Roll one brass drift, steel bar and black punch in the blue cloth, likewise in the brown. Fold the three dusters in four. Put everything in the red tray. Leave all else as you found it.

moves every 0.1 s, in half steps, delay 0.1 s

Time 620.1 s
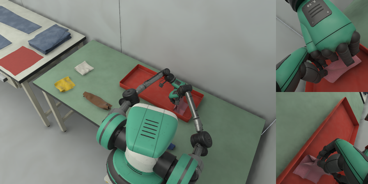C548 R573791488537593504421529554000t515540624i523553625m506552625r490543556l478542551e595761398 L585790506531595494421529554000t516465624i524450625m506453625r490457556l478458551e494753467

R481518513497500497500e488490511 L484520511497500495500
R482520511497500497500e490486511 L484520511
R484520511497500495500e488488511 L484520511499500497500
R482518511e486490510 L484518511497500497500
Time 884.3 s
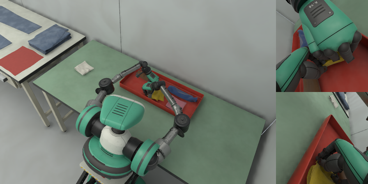C548 R524807522511598517417500556000t515544624i525549625m506544622r490543556l478542551e571759425 L535807541505600507418500557000t520454623i524439624m506448624r490457556l478458551e450768505

R501496503 L501502503
R500492500e499486497 L499498502502498501500
R500486500503500499500e501484496 L500490500503498499500
R500478500 L498482499
R499476497503500499500 L501476498503500499500i497517493
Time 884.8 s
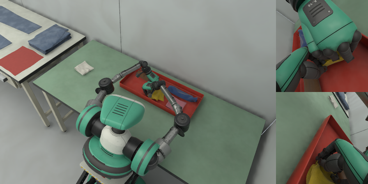C548 R524806522511598517417500556000t515544624i525549625m506544622r490543556l478542551e571757425 L535806541505600508417500556000t520454623i524439625m506449624r490457556l478458551e449767505

R499470497503500499500 L501470498
R499470497503500499500 L499470497503500499500
R499470497503500499500 L499470497503500499500
R498472499 L499472497503500499500e494482500
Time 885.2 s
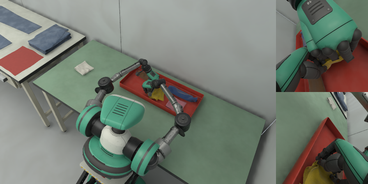C548 R524800522512597519417499556000t515544624i525549625m506544622r490543556l478542551e571755424 L536800541506599509417500556000t520453623i524439625m506450624r490457556l478458551e448766505

R498472499503500497500 L499472497503500499500
R499472497 L498474499503500499500
R499476497 L498476499
R501482498 L500482500501500498500
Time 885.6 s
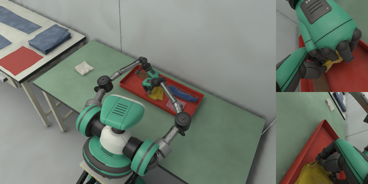C548 R523795522513597521417500556000t515544624i525549625m506544622r490543556l478542551e571752423 L535795540507599511417499556000t520453623i523439625m506450624r490457556l478458551e447762505

R500488500 L500488500
L500494500
R500496500503500499500
hold
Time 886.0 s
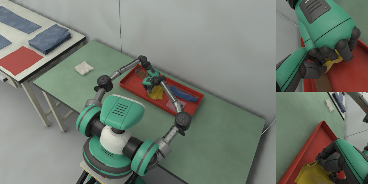C548 R523792522513597520417500556000t515544624i525549625m506544622r490543556l478542551e571751423 L535792541508599511417500556000t520453623i523439625m506450624r490457556l478458551e447761505

hold
hold
R498498499 L498494499503500499500
R496492499503500497500 L496488499505500497500
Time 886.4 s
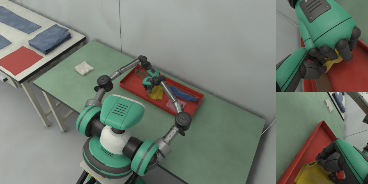C548 R524792522514597522417499556000t515544624i525549625m506544622r490543556l478542551e571751423 L535792540508599511417500556000t520453623i523439625m506450624r490457556l478458551e447761505

R494486498506500496500 L496480499506500496500
R494482498508500496500 L495476496506500496500
R494480498508502494500e503482491 L495470496508500494500
R494476498511500493500e501474490 L492466497511500493500
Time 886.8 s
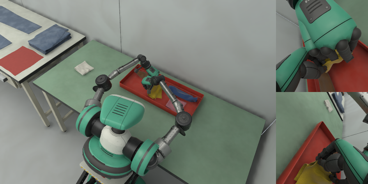C548 R523789522516595525417499556000t515544624i525549625m506544622r490543556l478542551e571750422 L535788540510598515417500556000t520453623i523439625m506450624r490457556l478458551e445761506

R492474497511500491500e501476490 L492462497513500492500
R492470497514500490500 L492458497514500490500
R492476497514500490500 L493464496514500490500
R496476499516500489500 L493462496516500491500e468484502
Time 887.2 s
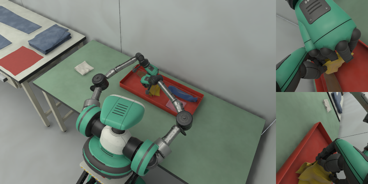C548 R522784522522592533417500556000t515544624i525549625m506544622r490543556l478542551e571745420 L534781540516596524417500556000t520453623i523439625m506450624r490457556l478458551e440759507

R496482499516500489500 L491464495516500491500
R497482497516500489500 L492466493516500489500
R497484497516500489500 L494468494516500489500
R496484499516500489500 L494470494516500489500
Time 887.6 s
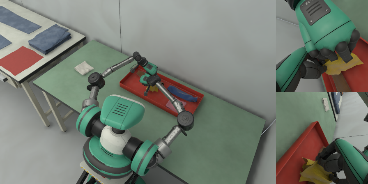C548 R521780522529585543417500556000t515544624i525549625m506544622r490543556l478542551e572742418 L532773540523591535417500556000t520453623i523439625m506450623r490457556l478458551e433757507

R496484499516500489500e500478487 L496470494516500489500
R496486499516500491500e501478485 L493470496516500489500
R499486497518502489500 L494472494515500488500
R499492497516502489500 L494478494515500488500
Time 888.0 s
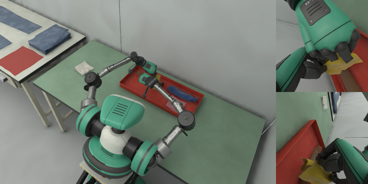C548 R521776522535577553417499556000t515544624i525549625m506544622r490543556l478542551e572738415 L532767539530584546417499556000t520453623i523439625m506451623r490457556l478458551e427756507

R497490501516500489500 L496476494516500489500
R497492501516500489500 L494478494516502489500
R500492500516500491500 L494480494516500491500
R500494500514500490500 L496484494514500490500
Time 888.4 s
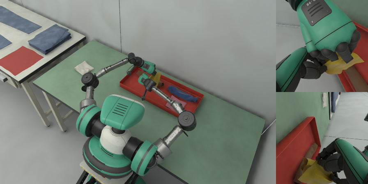C548 R521774523541567561417499556000t515544624i525549625m506544622r490543556l478542551e573736414 L531762538537576554417500556000t520453623i523439625m506451623r490457556l478458551e422757506

R500496500513500492500 L498488493513500492500
R500498500511500491500 L497492495511500493500
R500500500511500493500 L497494495508500494500
R500500500508500494500 L497494495508500494500
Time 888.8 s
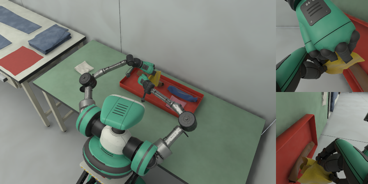C548 R521773523545559567417500556000t515544624i525549625m506544622r490543556l478542551e573735413 L530760538541568561417499556000t520453623i523439625m506451623r490457556l478458551e418757506

R500500500506500496500 L497496497508500496500
R500500500505500497500 L498498499506500496500
hold
hold
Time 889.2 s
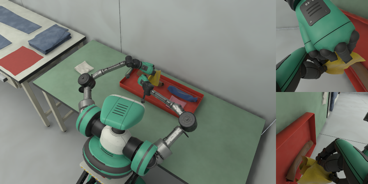C548 R521773523546555569417499556000t515544624i525549625m506544622r490543556l478542551e574736413 L530759537543564564417500556000t520453623i523439625m506451623r490457556l478458551e416758506

hold
hold
hold
hold
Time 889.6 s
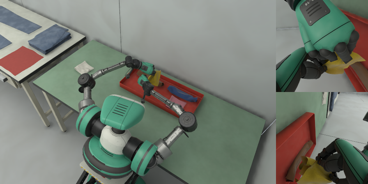C548 R521773523546555570417499556000t515544624i525549625m506544622r490543556l478542551e574737413 L530759537543564564417500556000t520453623i523439625m506451623r490457556l478458551e416758506

hold
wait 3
R499492497 L499492497
R499478497501500498500e504508501 L497476497e507500498
R499460496e506514502 L497458495503500499500e515498494
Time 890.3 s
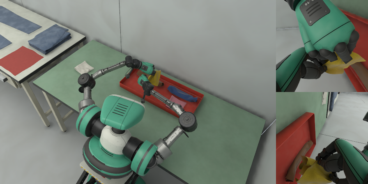C548 R521773523546555570417499556000t515544624i525549625m506544622r490543556l478542551e574736413 L530758537543564563417500556000t520453623i523439625m506451623r490457556l478458551e416758506

R499444496e502508501 L497442495e518488489
R499440496e496502499 L497438495e521480488
R501446498502500501500e494498498 L498444499e521476488
R502456501e492492497 L499456502e515474486
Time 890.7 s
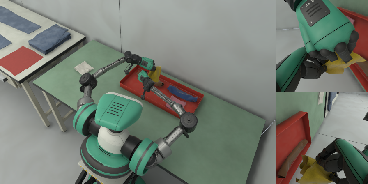C548 R521761522546554570417499556000t515544624i525549625m506544622r490543556l478542551e574738413 L529746536543563564417500556000t520453623i523439625m506451623r490457556l478458551e420756504

R501460503e489486496 L501460503e511472485
R499458502e486484497 L502458501e511468485
R498462499e486486497 L500462500e511470485
R502464501e486490497 L500464500e514474484
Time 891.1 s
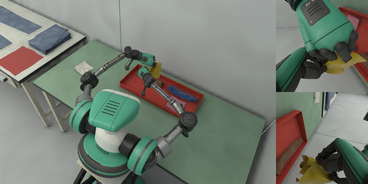C548 R521752523546554570417499556000t515544624i525549625m506544622r490543556l478542551e572735412 L530737537543564564417499556000t520453623i523439625m506451623r490457556l478458551e423750501

R504468501498502499500e484492497 L501466503e514474484
R504478501e484500497 L503478503e515478482
R501492503e487518500 Le513496487
R501502503e493520502 L501502503
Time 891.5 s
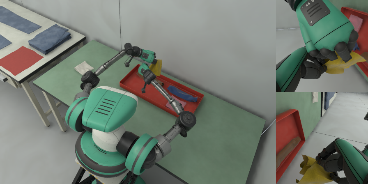C548 R521746523547555569417499556000t515544624i525549625m506544622r490543556l478542551e569733411 L530732537543564564417499556000t520453623i523439625m506451623r490457556l478458551e425744498

Re499516502 L502508501497500501500
hold
hold
hold
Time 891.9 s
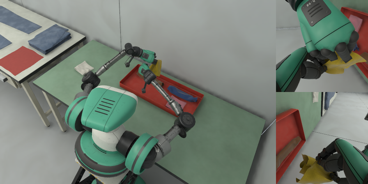C548 R522748524547555569417499556000t515544624i525549625m506544622r490543556l478542551e568736411 L530733538543565563417500556000t520453623i523439625m506451623r490457556l478458551e427745497

hold
hold
hold
hold
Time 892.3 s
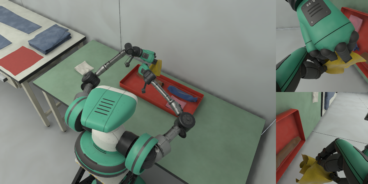C548 R521747523547555569417499556000t515544624i525549625m506544622r490543556l478542551e568736411 L530733537543565563417500556000t520453623i523439625m506451623r490457556l478458551e427745497

hold
hold
hold
hold
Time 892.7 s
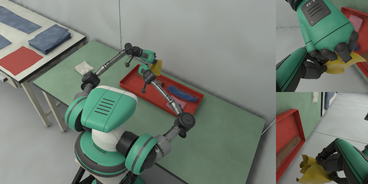C548 R521747523547555569417499556000t515544624i525549625m506544622r490543556l478542551e568736411 L530733537543564563417500556000t520453623i523439625m506451623r490457556l478458551e426745497

hold
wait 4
L500498500
R499498496499500502500 L499498497
R498496489497500501500 L498498489499500502500
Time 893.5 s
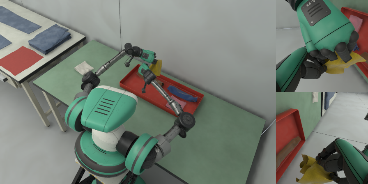C548 R521747523547555569417499556000t515544624i525549625m506544622r490543556l478542551e568736411 L530733537543565563417500556000t520453623i523439625m506451623r490457556l478458551e427745497

R497494478495500503500 L496498480497500503500
R494492466494500504500 L496498469492500504500
R491492457492500506500 L494498460492500506500
R491492451489500507500 L494500456489500507500
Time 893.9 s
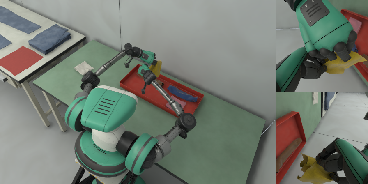C548 R521746520546558568417499556000t515544624i525549625m506544622r490543556l478542551e570736410 L529733534542567562417500556000t520453623i523439625m506451623r490457556l478458551e426745497

R492492449489500507500 L495500454489500507500
R490492448489500507500 L495500452489500507500
R490492448489500507500 L493500451489500509500
R490490448489500507500 L493500451489500509500
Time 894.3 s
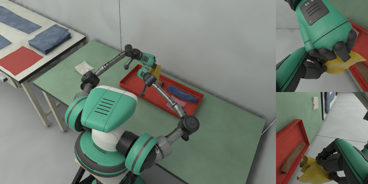C548 R519745509543564564417499556000t515544624i525549625m506544622r490543556l478542551e573735406 L528733524538573557417500556000t520453623i523439625m506451623r490457556l478458551e426744497

R491490451489500507500 L493500453489500507500
R491492451487500506500 L495500454489500507500
R490492448487500506500 L495500454489500507500
R490492448489500507500 L495500452489500509500
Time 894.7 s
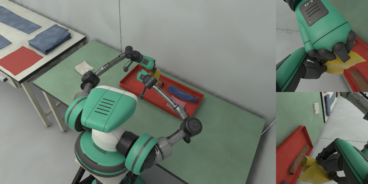C548 R517744499539571558417499556000t515544624i525548625m506543622r490543556l478542551e576734402 L527734515534579551417500556000t520453623i523439625m506451623r490457556l478458551e426744497

R492492449489500509500e513488479 L493502451489500509500
R492492449489500509500 L493500453489500507500
R491492451489500507500 L494500456489500507500
R490492454490500505500 L495498458491500508500
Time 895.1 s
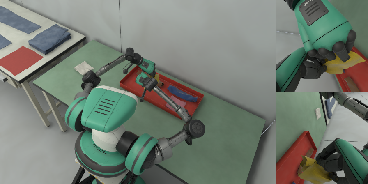C548 R515743488535577553417499556000t515544624i525548625m506543622r490543556l478542551e578732398 L525734505530584545417500556000t520453623i523439625m506451623r490457556l478458551e427743497

R492494461490500505500 L496500463492500506500
R496496469492500504500 L497500472494502504500
R498496480495500503500 L498502482495502503500
L498500493
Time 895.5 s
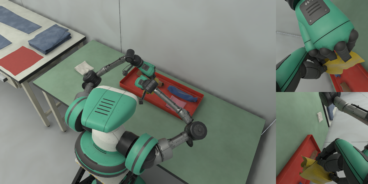C548 R513742480532582548417500556000t515544624i525548625m506543622r490543556l478542551e580731395 L524734497527588540417500556000t520453623i523439625m506451623r490457556l478458551e429743497

hold
hold
hold
hold
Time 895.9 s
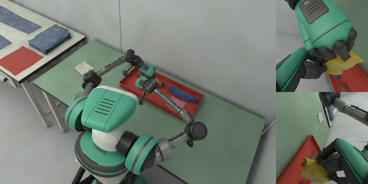C548 R513741479532582547417500556000t515544624i525548625m506543622r490543556l478542551e580731395 L524734496526588539418500557000t520453623i523439625m506451623r490457556l478458551e429743497

Lt500474485i498514495m499509494r500500501l500500501
Lt497494495i499504498m500496499r500500503l501502503
Lt495517501i500494500m500482502r500502508l501503505
Lt494525502i500491500m500480502r500502505l501502507
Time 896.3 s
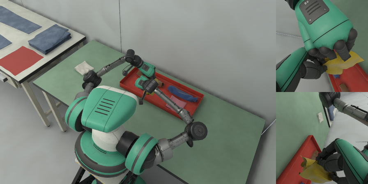C548 R513741479532582547417500556000t515544624i525548625m506543622r490543556l478542551e580731395 L524734496526588539418500557000t521453622i524438625m506450623r490457557l478459552e429743497

Lt494529503i500491501m500478503r500501503
Lt498514501i500495501m500491501r500500502
Lt500503500m500498500l500500502
Lr500500502
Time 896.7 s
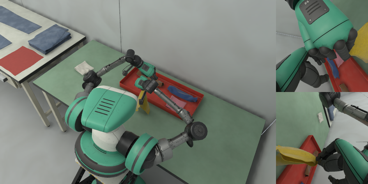C548 R513741479532582547417500556000t515544624i525548625m506543622r490543556l478542551e580731395 L524734496526588539418500557037t514479624i523428625m506427625r490459563l479461558e429743497

Lm500501500r500500502
hold
hold
hold
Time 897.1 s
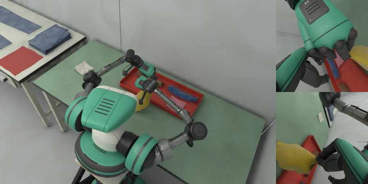C548 R513741479532582547417500556000t515544624i525548625m506543622r490543556l478542551e580731395 L524734496526588539418500557035t515478624i523428625m506428625r490459565l479461560e429743497

hold
hold
hold
hold
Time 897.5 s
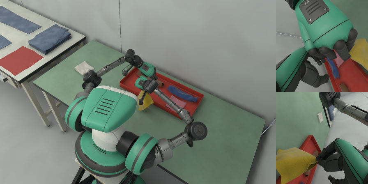C548 R513741479532582547417500556000t515544624i525548625m506543622r490543556l478542551e580731395 L524734496526588539418500557035t515478624i523428625m506428625r490459566l479461560e429743497

R500500500499502502500 L497498501499498502500
R503500499499504504500 L493496502497496503500
R504498499496506505500 L490492505495496503500
R504496499494508504500 L484488509492496504500
